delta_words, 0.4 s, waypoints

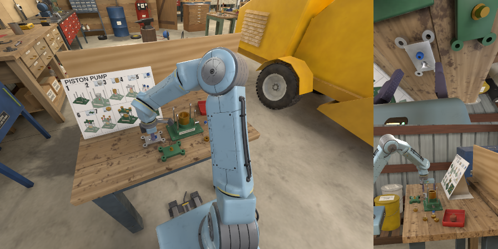R -160 517 456, 0 100 1, 38 1 -92, 70. Base. Camera 573, 0 69 73, 100 0 0

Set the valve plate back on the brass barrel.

R left 1 down 41 away 4 B500500500
